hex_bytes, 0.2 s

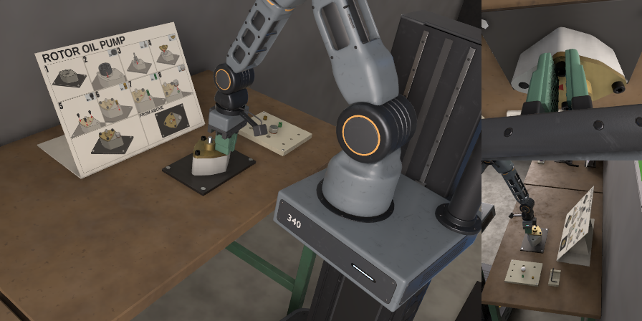R 37 657 1064, -1 100 0, -54 0 -84, 12. Base. Camera 737, 6 55 84, 99 -11 0

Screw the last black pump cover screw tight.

800800800800800800B77800800800
